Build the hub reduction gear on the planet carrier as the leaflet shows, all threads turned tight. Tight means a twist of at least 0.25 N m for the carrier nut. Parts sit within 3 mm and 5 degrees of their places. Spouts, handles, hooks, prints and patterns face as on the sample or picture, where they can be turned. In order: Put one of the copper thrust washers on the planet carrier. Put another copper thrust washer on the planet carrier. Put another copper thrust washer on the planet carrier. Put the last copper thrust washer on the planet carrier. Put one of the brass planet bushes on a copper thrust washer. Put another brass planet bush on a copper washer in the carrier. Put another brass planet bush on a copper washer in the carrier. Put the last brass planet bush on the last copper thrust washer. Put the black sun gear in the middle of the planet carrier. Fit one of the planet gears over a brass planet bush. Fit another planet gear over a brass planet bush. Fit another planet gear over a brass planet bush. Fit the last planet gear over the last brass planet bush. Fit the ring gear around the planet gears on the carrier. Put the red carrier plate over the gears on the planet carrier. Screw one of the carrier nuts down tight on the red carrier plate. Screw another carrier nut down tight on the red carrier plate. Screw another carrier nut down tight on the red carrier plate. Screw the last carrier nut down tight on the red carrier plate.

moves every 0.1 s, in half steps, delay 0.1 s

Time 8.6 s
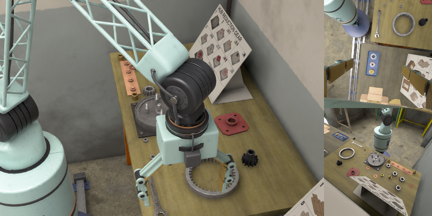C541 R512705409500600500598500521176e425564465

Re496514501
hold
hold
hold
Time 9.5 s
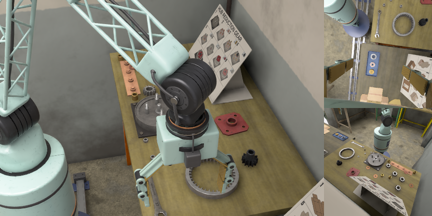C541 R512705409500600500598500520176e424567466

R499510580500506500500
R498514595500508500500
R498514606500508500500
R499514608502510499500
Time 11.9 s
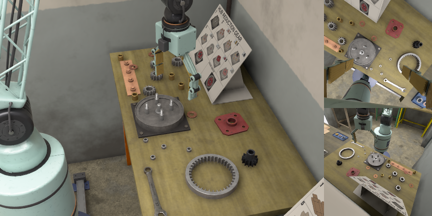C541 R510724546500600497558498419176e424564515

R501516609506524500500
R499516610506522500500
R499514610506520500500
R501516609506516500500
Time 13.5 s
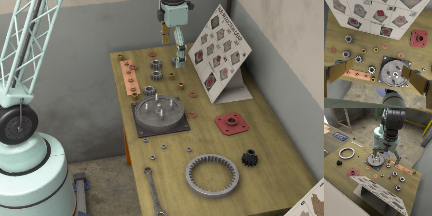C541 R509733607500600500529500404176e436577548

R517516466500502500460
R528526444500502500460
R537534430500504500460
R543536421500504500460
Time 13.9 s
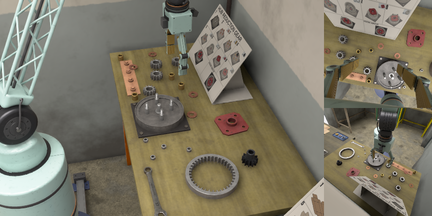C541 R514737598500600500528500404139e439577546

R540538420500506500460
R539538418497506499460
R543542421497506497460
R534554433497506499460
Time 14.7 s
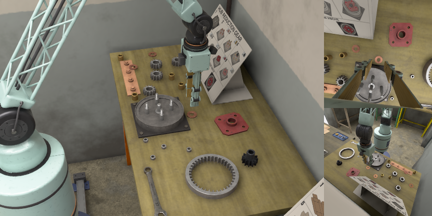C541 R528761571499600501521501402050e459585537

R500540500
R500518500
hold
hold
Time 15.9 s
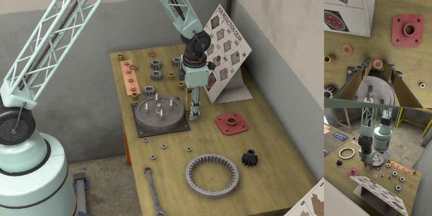C541 R528777571500600500521500402050e469594543

hold
hold
R500504500500500500490
R500504500500500500490
R500504500500500500490
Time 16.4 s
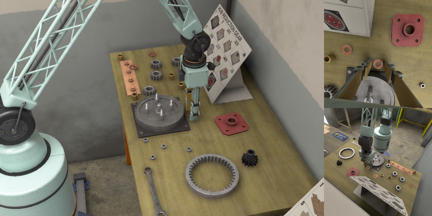C541 R528777571500600500521500402050e469594543

R500504500500500500497
hold
hold
hold
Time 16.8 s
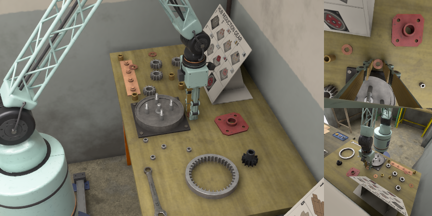C541 R528777571500600500521500402041e469594543

hold
R500492500
R500476500
R500448500
R500426500
R496410501
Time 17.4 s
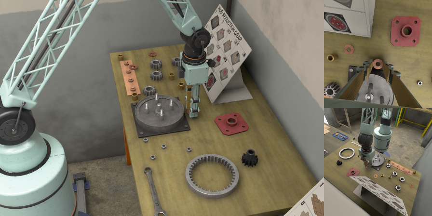C541 R528771571500600500521500402041e466591541

R487408501
R457428499
R429456499
R416486500
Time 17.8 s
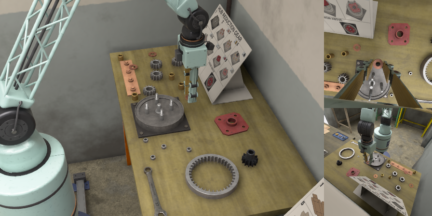C541 R524753570501600500521500402041e452581536

R420506499
R446520499
R472524500
R491518499
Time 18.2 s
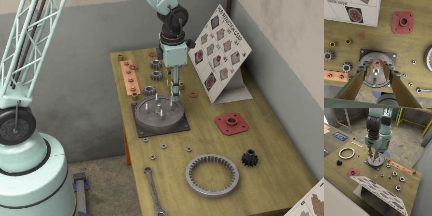C541 R508753570502600500521500402041e443575535

hold
hold
hold
R500502500
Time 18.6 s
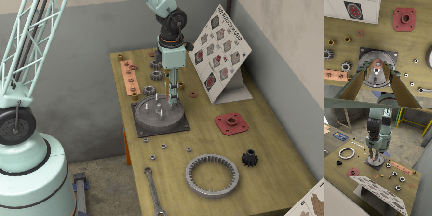C541 R507755570500600500521500402041e444576536

R500506500
R500508500
R500510500
R500510500
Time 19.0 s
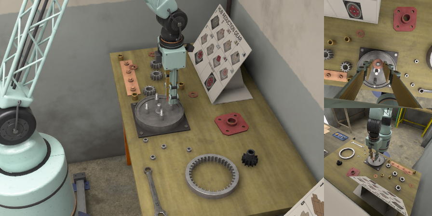C541 R507756570500600500521500402041e445577536

R500512500
R500510500
R500510500
R500510500
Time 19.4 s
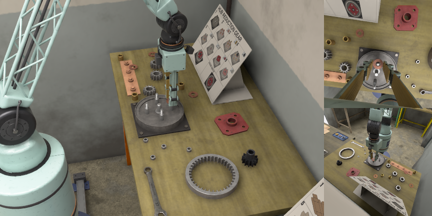C541 R507758570500600500521500402041e446578537

R500512500
R500512500
R500510500
R500508500
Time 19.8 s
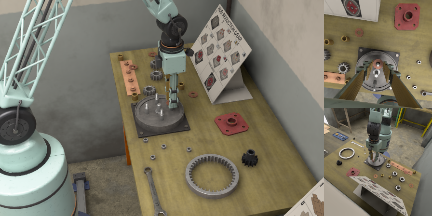C541 R507761570500600500521500402041e448579538

R500510500
R500512500
R500512500
R500510500
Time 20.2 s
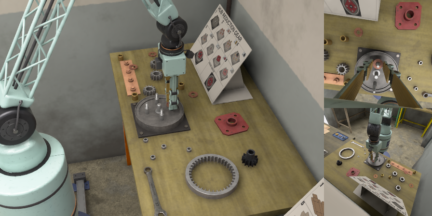C541 R507763570500600500521500402041e450580539

R500510500
R500510500
R500510500
R500510500
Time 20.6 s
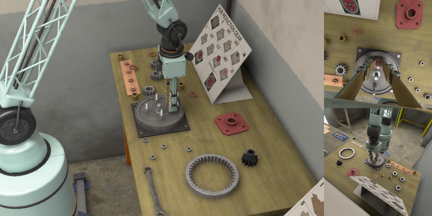C541 R507766570500600500521500402041e451581540

R500510500
R500510500
R500510500
R500510500
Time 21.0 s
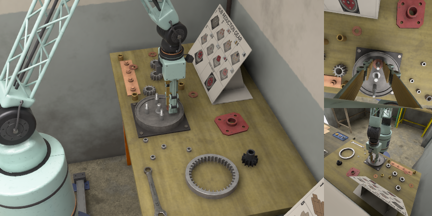C541 R507768570500600500521500402041e453583541

hold
hold
R500500500
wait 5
R500500500500500500509
hold
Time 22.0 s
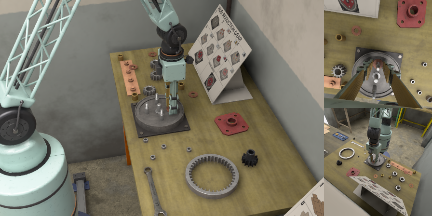C541 R507769570500600500521500402041e454583541

hold
hold
hold
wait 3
R500476500
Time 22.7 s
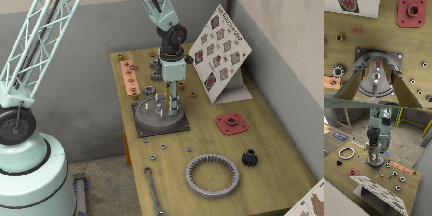C541 R507769570500600500521500402050e454583541

R500450500
R502422506
R513414517
R532436545
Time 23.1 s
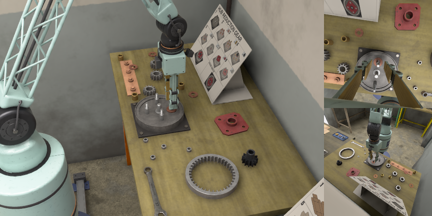C541 R507759571500600500521500402050e447578538

R554472574
R564498589
R564504589
R566520588
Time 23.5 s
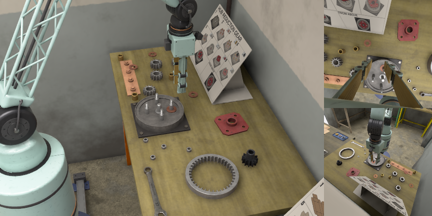C541 R517750584499600499521499402050e448580542

R561538581
R546558564
R529572542
R514566520
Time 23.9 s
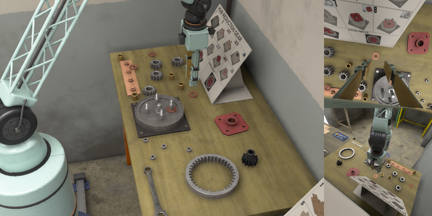C541 R529757601498600498521499402050e459592555

R507548506
R500524500
hold
hold
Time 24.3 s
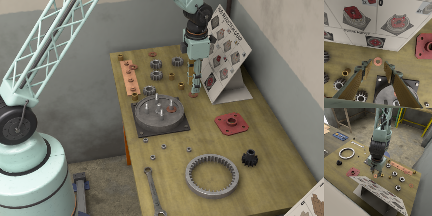C541 R531768604499600499521499402050e465598559

hold
R500516500
R500532500
R500540500
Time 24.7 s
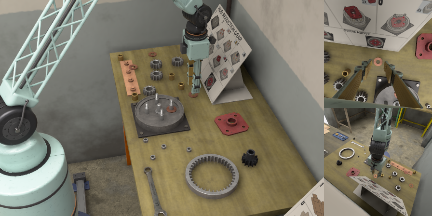C541 R531769604500600500521500402050e465598559

R500534500
R500524500
R500516500
hold
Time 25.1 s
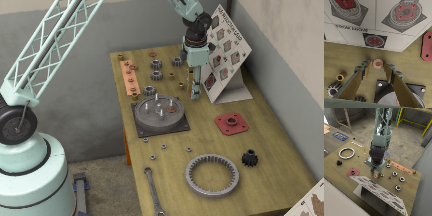C541 R531777604500600500521500402050e469602561

hold
R502502499500500500490
hold
hold
hold
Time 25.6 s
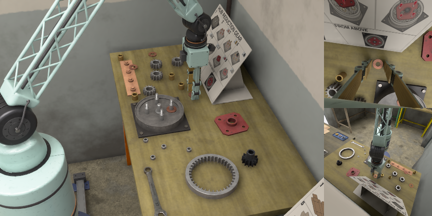C541 R531777604500600500521500402049e469602561

hold
R500502500500500500497
hold
hold
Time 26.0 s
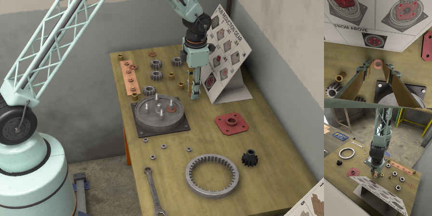C541 R531777604500600500521500402040e469602561

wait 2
R500490500
R500474500
R500444500
R497422499
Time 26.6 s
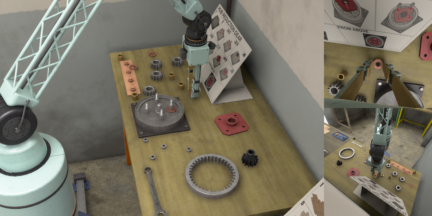C541 R531773604500600500521500402040e468601561

R485410489
R470414477
R447434458
R430460446
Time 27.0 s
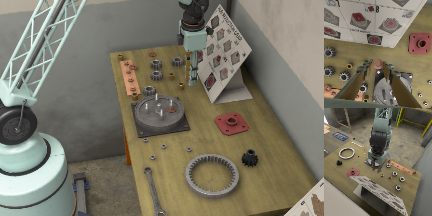C541 R527754600501600500521500402040e457590553

R420482436
R415492434
R415498434
R415500436
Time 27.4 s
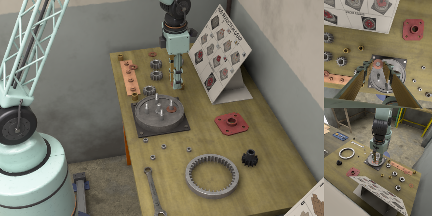C541 R509750586502600501521501402040e444579543

R415500434
R415500436
R421504440
R432510447
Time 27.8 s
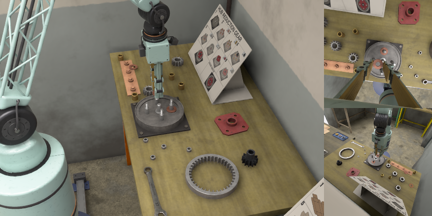C541 R491750572502600501521501402040e432571535

R454520464
R476526481
R491520493
hold
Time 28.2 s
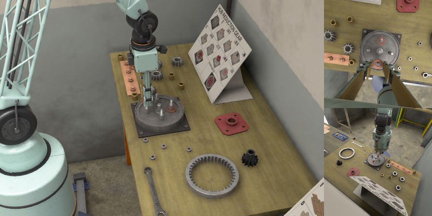C541 R482755565501600501521500402040e429569532

hold
hold
hold
R501504502
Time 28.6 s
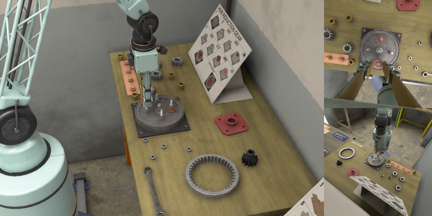C541 R482755565500600500521500402040e430570532

R501510502
R502512499
R499510498
R500510500
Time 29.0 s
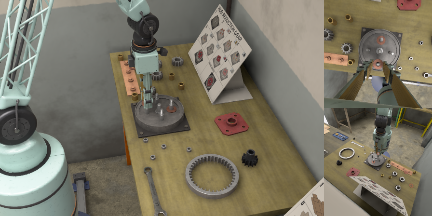C541 R482757565500600500521500402040e431570533

R500510500
R500512500
R500510500
R500510500
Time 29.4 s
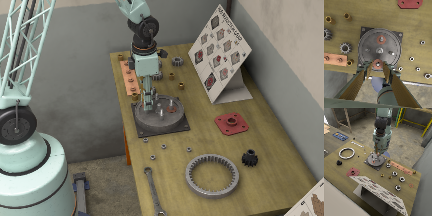C541 R482759565500600500521500402040e433571535

R499510498
R500510500
R500510500
R498510501
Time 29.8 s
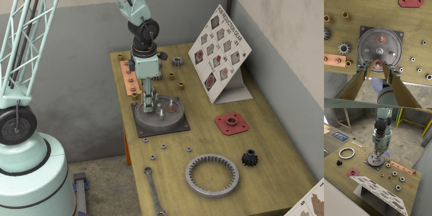C541 R482762565500600500521500402040e435572536

R500512500
R500510500
R500510500
R500510500
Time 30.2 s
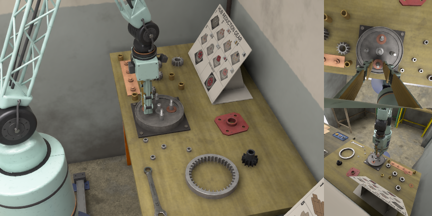C541 R482764565500600500521500402040e437574537

R500510500
R500510500
R500510500
R500512500
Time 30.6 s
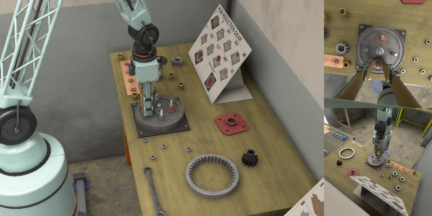C541 R482766565500600500521500402040e439575538

R500510500
R500510500
R500510500
hold
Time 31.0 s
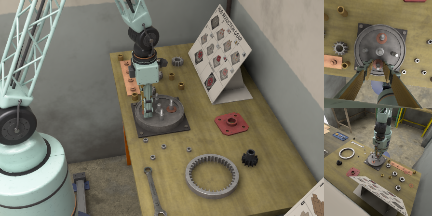C541 R482769565500600500521500402040e441576540

hold
hold
hold
R500500500500500500509
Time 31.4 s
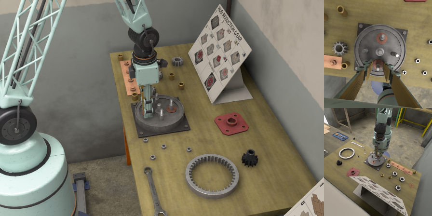C541 R482769565500600500521500402040e442577540

hold
hold
hold
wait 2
R500480500
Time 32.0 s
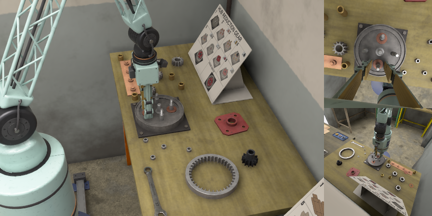C541 R482769565500600500521500402050e442577540

R500454500
R499426503
R501416515
R502436549
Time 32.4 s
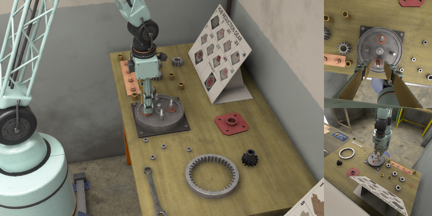C541 R482760565500600500521500402050e434572535

R503468585
R503492604
R502498604
R504502606
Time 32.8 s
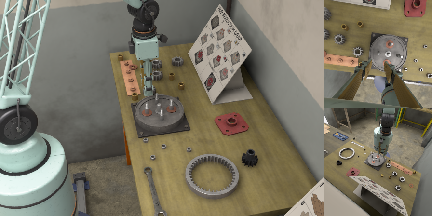C541 R483750581500600499521499402050e427570539

R502502606
R503502608
R501502609
R503502608
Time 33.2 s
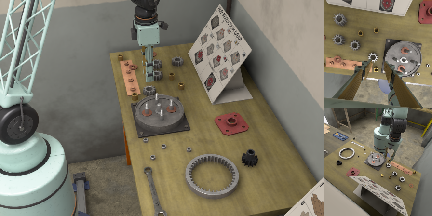C541 R483750604500600498521498402050e429575552

R502502606
R502504606
R502502606
R503502608
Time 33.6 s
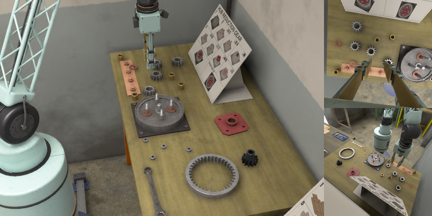C541 R484750627500600498521498402050e431581565

R503502608
R502504606
R502504606
R502508606
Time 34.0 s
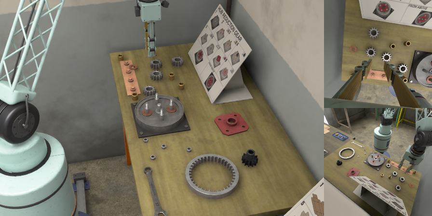C541 R484750650500600498521498402050e432589578

R502514606
R503526604
R503540597
R503558574
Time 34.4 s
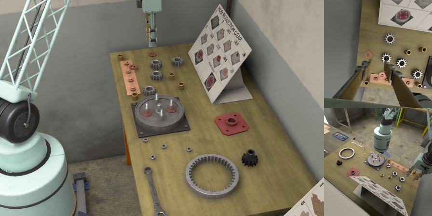C541 R485752673500600498521498402050e434600593

R500568551
R499560526
R499544509
R500522500
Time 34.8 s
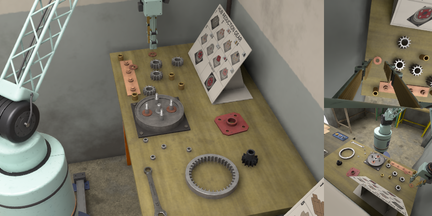C541 R485765685499600498521498402050e437612604

hold
hold
hold
R500518500
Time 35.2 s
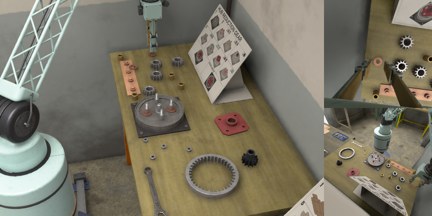C541 R485768685500600500521500402050e437612604

R500532500
R500540500
R499534498
R500526500
